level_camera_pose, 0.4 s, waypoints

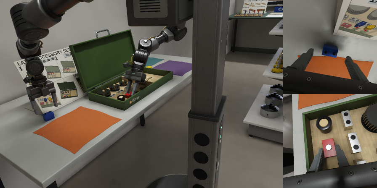R -96 494 1112, -34 82 -46, -81 -1 58, 30. L -485 468 945, 0 100 0, 67 0 74, 85. Base. Camera 530, -3 41 91, 100 7 0
R476624528466582454419499558030 L379617486500600500567500574085 B500500500

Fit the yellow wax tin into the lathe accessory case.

R476624528466582454419499558044
